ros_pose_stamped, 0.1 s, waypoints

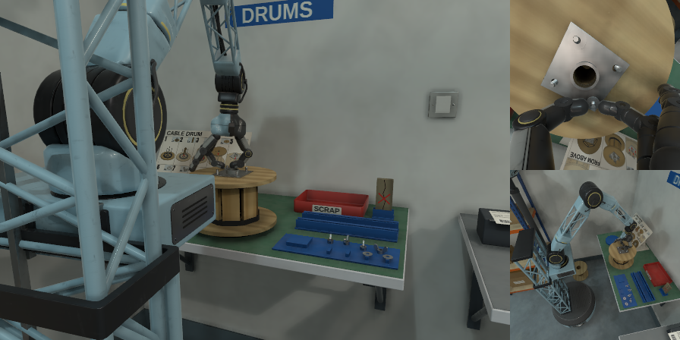R 713 80 1001, -3 6 -100, -41 91 7, 14, tips 0 -22 158, 30 108 169, 0 15 160, -30 108 169. Base. Camera -392 -372 1231, 93 30 -20, 30 -95 -1
pose: {position: {x: 0.7131, y: 0.0801, z: 1.0006}, orientation: {x: 0.211, y: -0.977, z: -0.035, w: 0.009}}
gripper: {position: 0.0136}
thumb: {thumb_x: 0.0000, thumb_y: -0.0220, thumb_z: 0.1580}
index: {index_x: 0.0303, index_y: 0.1084, index_z: 0.1691}
middle: {middle_x: 0.0000, middle_y: 0.0149, middle_z: 0.1598}
ring: {ring_x: -0.0303, ring_y: 0.1078, ring_z: 0.1693}
base: {forward: 0.0000, left: 0.0000, turn_left: 0.000}

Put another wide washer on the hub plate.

pose: {position: {x: 0.7133, y: 0.0801, z: 1.0001}, orientation: {x: 0.207, y: -0.978, z: -0.032, w: 0.007}}
gripper: {position: 0.0013}
thumb: {thumb_x: 0.0000, thumb_y: -0.0188, thumb_z: 0.1565}
index: {index_x: 0.0303, index_y: 0.1081, index_z: 0.1693}
middle: {middle_x: 0.0000, middle_y: 0.0119, middle_z: 0.1588}
ring: {ring_x: -0.0303, ring_y: 0.1076, ring_z: 0.1694}
base: {forward: -0.0001, left: 0.0000, turn_left: 0.000}
